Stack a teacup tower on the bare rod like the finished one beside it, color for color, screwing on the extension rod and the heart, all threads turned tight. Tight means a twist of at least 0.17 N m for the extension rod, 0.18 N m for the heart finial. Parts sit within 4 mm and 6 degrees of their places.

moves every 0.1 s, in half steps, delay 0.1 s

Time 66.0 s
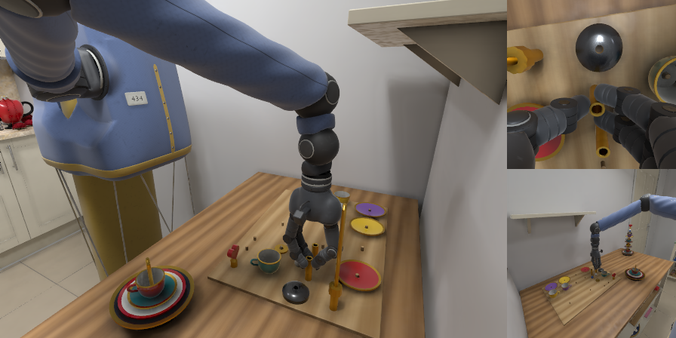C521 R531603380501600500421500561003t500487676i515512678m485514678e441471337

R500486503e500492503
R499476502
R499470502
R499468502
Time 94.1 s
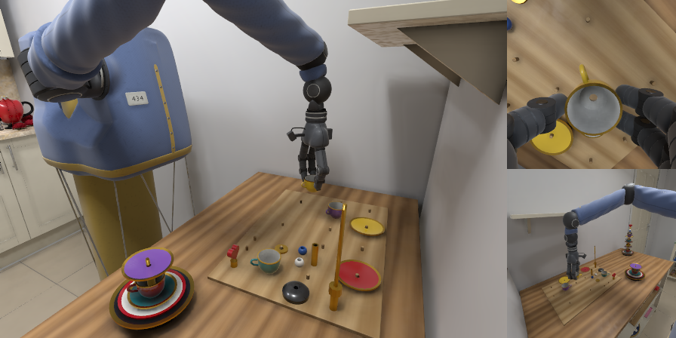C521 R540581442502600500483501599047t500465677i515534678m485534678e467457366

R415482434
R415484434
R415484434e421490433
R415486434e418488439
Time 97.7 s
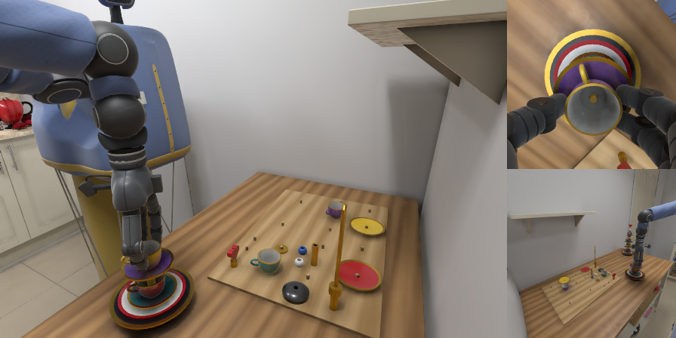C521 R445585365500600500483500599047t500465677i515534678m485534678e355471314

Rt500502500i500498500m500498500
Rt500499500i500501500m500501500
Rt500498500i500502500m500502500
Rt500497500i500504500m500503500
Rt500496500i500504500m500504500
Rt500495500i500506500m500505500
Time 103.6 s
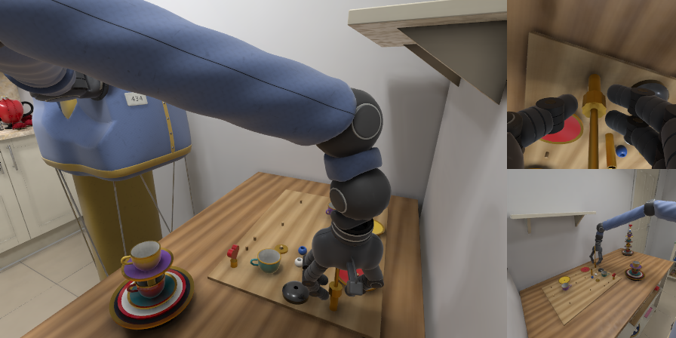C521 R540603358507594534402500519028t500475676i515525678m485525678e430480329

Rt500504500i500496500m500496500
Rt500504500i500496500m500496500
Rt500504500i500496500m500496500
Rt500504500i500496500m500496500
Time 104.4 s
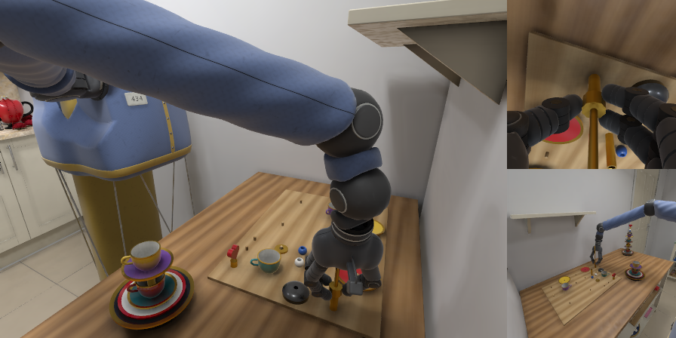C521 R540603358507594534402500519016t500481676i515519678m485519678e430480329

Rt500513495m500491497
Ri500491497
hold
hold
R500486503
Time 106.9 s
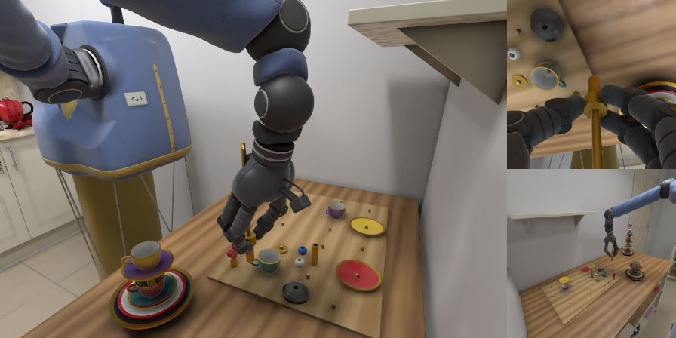C521 R495574362479594525426502432013t500483676i515518677m485519677e410448330

R443478508500462503500
R441480510500462503500
R439480510500464503500
R439480510500464503500e483468509
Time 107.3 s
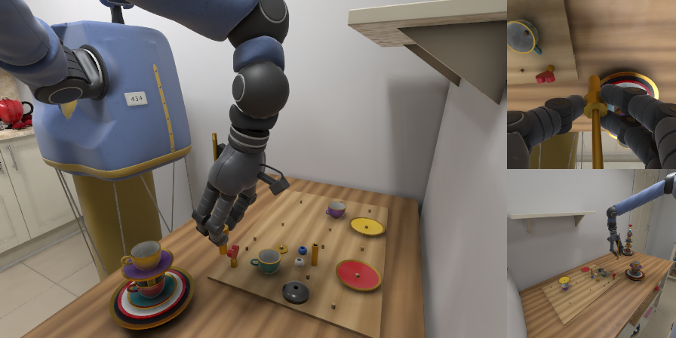C521 R482570363472594518448501414013t500483676i515518677m485519677e405441331

R437484509499462502500e480468510
R434486510499462502500e475474506
R431486510499464502500e468480503
R427490509500464500500e464482500
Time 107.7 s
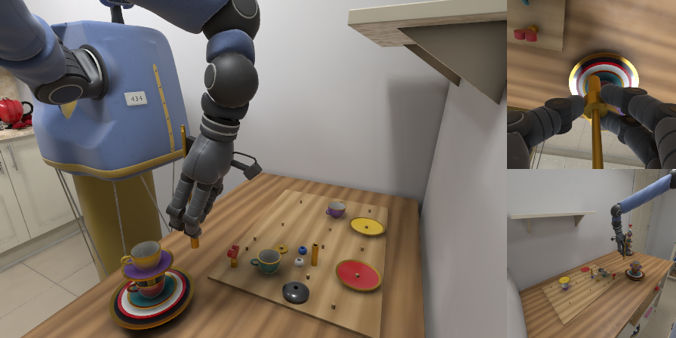C521 R468567365468594509474501403013t500483676i515518677m485519677e399435333

R426494511502464501500e463486499
R430498511500470503500e465492496
R439500510499474502500e469498494
R453498509499480502500e474498495
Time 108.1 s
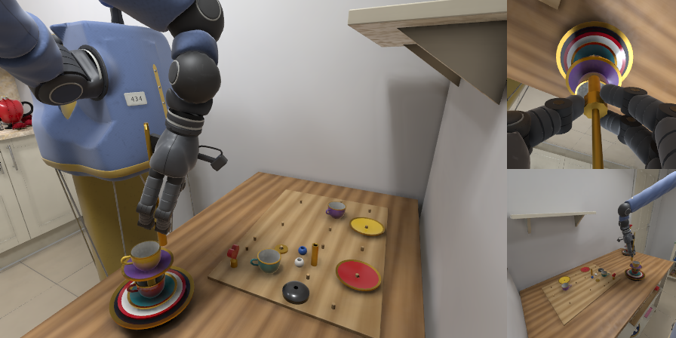C521 R452567366466594501498501400013t500483676i515518677m485519677e390432332

R464500507500488500500e481502495
R481500505502494501500
hold
R500496503499500502500
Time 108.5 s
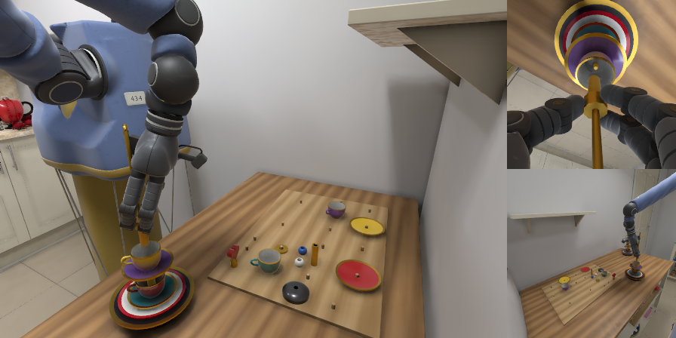C521 R446568367466594499507501400013t500483676i515518677m485519677e387432331

hold
R499498504
R498506503498500499500
R499516502497500498500
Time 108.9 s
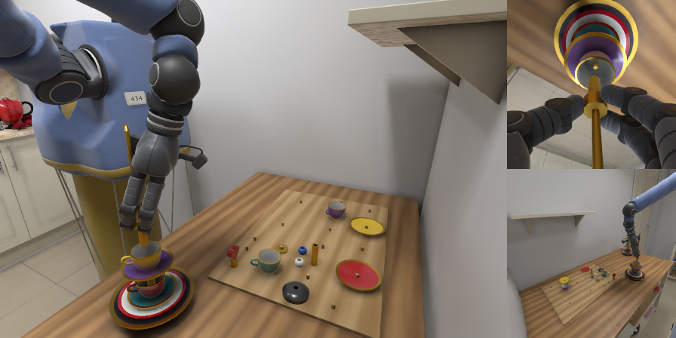C521 R446568367466594498507501400013t500483676i515518677m485519677e388432331

R499520502495500496500
R498520503495500496500
R499516504
R499512504497500498500
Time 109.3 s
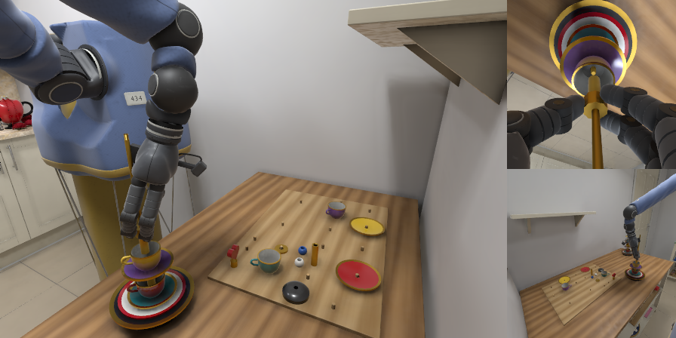C521 R446573366468595496507498400013t500483676i515518677m485519677e389435330

R500510503
R499510504
R500508503
R499508502
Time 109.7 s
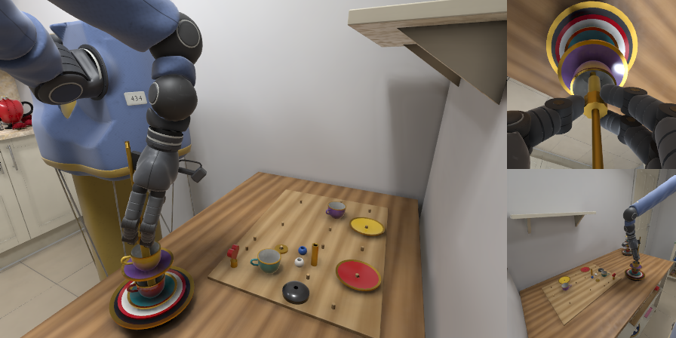C521 R446576367469595495507497400013t500483676i515518677m485519677e390436329

R499508502
R499506504
hold
hold
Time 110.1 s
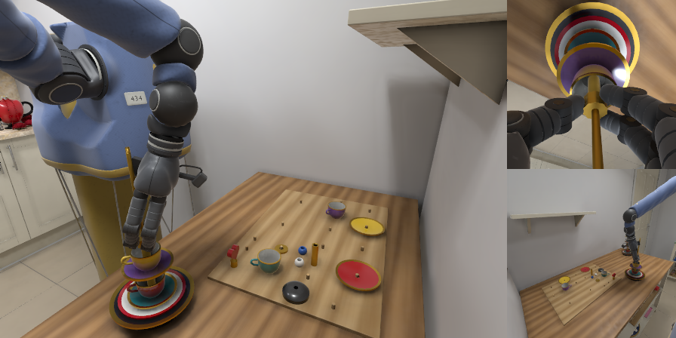C521 R446578367469595495507497400013t500483676i515518677m485519677e391437329

R499500502500512500500i500486495m500485494
R500500500500526500500t500518492m500484494e483514489
R500498500500540500500
R500498500500550500500e466524481
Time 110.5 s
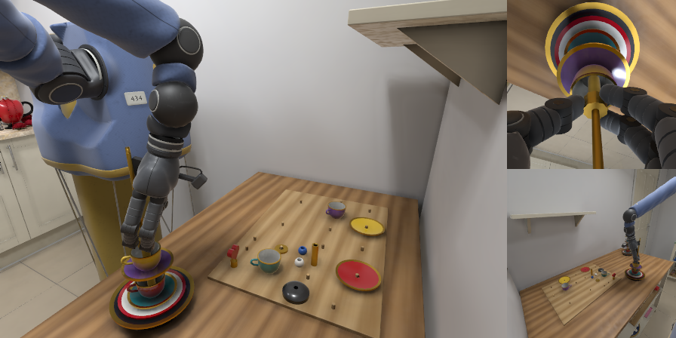C521 R446578366468595499494497400013t500483676i515517677m485518677e388439328

R498500499500556500500
R498498499500558500500e453530479
R498498499500558500500
R498498499500556500500
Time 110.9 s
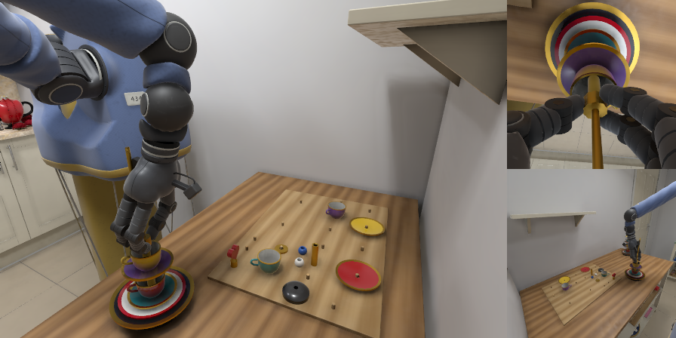C521 R446578366471595512454497411013t500483676i515517677m485518677e379445323

R498498499500556500500e445534480
R497498500500558500500
R497498500500558500500e433564473
R497498500500556500500
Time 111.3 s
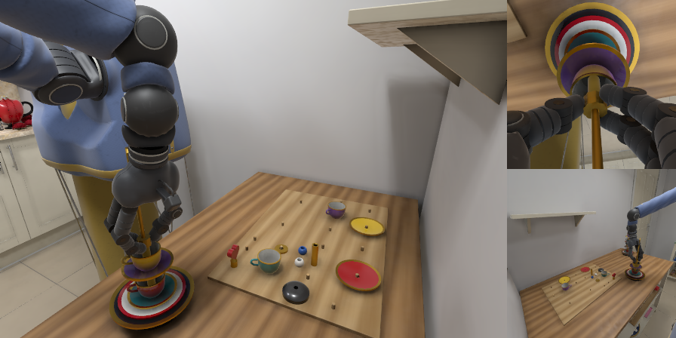C521 R446578365478595523422497438013t500483676i515517677m485518677e366454319

R497498500500556500500
R496498502500556500500
R496498502500556500500
R496498502500556500500
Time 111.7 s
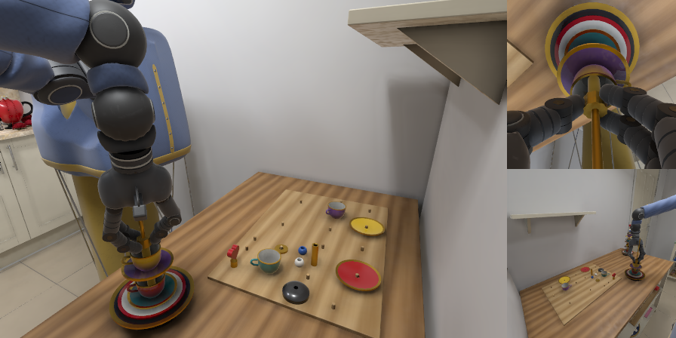C521 R446578365489595530403497475013t500483676i515517677m485518677e352463316

R498498503500558500500
R498498503500558500500e429562493
R496498502500556500500
R498498503500556500500
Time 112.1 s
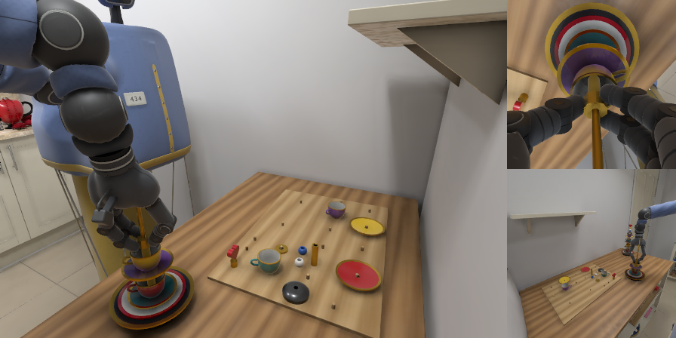C521 R446578364502595531402496518013t500483676i515517677m485518677e339474315

R496498505500556500500
R496498505501556498500
R496498505501556498500e444530510
R496498505500556500500
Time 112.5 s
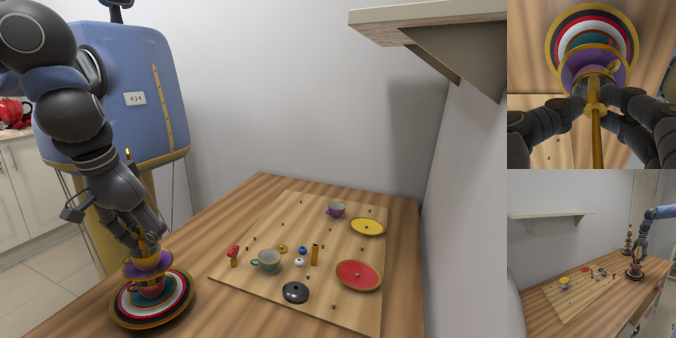C521 R446578364515595528418496556013t500483676i515517677m485518677e327481317

R498498506500556500500
R498498506500556500500
R498498506500556500500
R498498506500554500500
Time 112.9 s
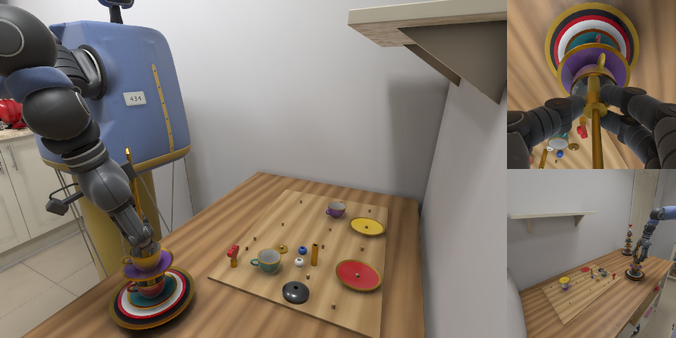C521 R445578364525595519448496585013t500483676i515517677m485518677e321485318

R498496506500544500500
R499496507500532500500e488500503
R501498506500516500500
Rt500514494i500490496m500488495
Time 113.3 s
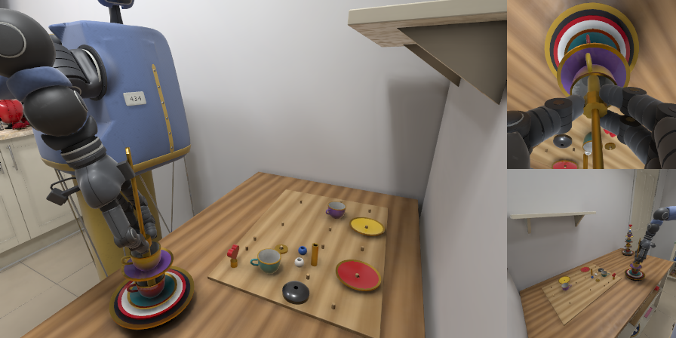C521 R445578364529595511475496597013t500483676i515517677m485518677e320485318

R501498506500500500500t500505499i500496499m500496499
Rt500499500i500501500m500501500
Rt500498500i500502500m500502500
R502498504t500497500i500504500m500503500
Rt500497500i500505500m500504500
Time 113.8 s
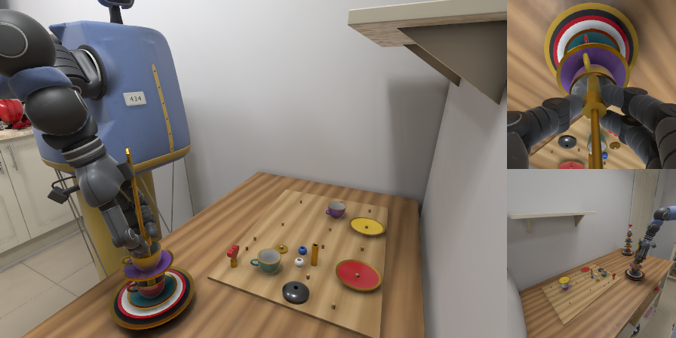C521 R445578364529595511476496597018t500479676i515520677m485520678e320485318

Rt500493500i500507500m500506500
Ri500506500
hold
hold
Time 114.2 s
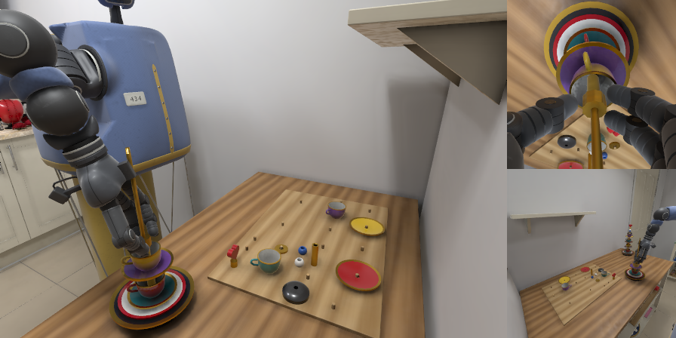C521 R445578365529595511476496597031t500473676i515526677m485526678e320485318

R500496503498498499500i500500501
R500490503498484499500
R500482503500466500500
R502476501500448500500
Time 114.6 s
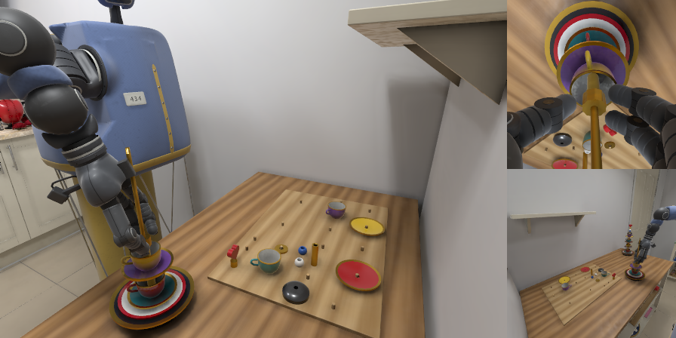C521 R445576365528595515464496593032t500472676i515527678m485526678e320485318

R503470500498436499500
R504466501500428497500e517480498
R504466501500426497500e528470497
R504466501500426497500e535468494
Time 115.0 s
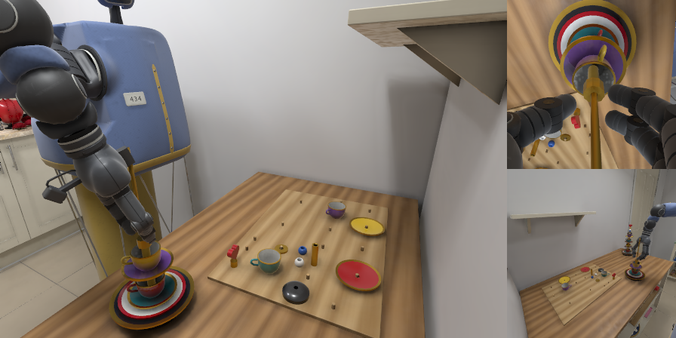C521 R446570364519595527422498563032t500472676i515527678m485526678e324480317

R503466502501426498500t500503501i500495500m500497501e543462493
R503466502501426498500t500504501m500496501e555458495
R505466504501426498500t500505500i500494500m500496500e559452496
R503466505501426498500t500502499i500499499m500498499e568448500
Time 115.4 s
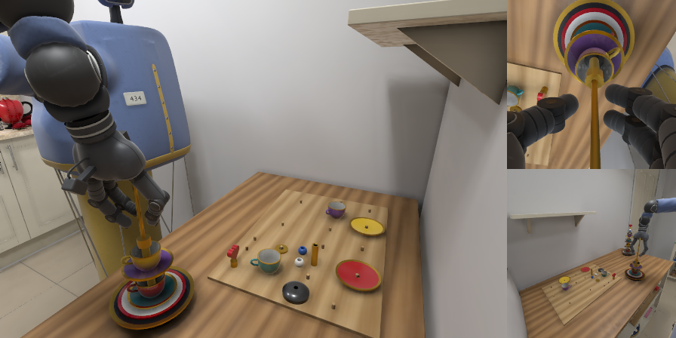C521 R446563364503594534401499512024t500476677i515522678m485523678e336470317

R505466507500426500500t500506498i500495499m500495499e573444501
R504466508500424500500t500502500i500498500m500497500e579440506
R502464507500424500500t500504499i500497499m500497499e580438512
R502464507497426500500t500509497i500493498m500494498e577440515
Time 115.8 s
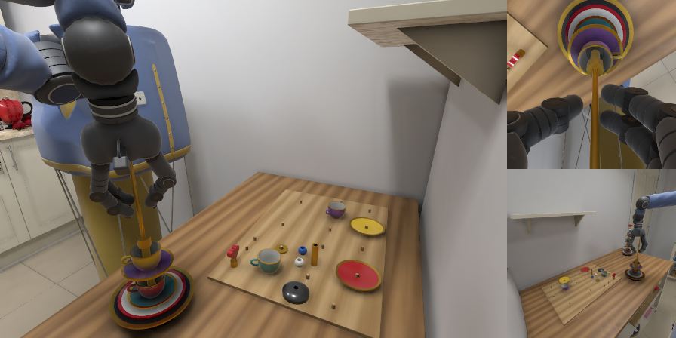C521 R446556365485594531410500457017t500480676i515519678m485520678e353457318

R501466508496426499500t500499501i500501501m500500501e571436520
R497466510492426494500i500502501m500501501e547434524
R494464511490428487500e517440526
R489466507488430480500e485460519
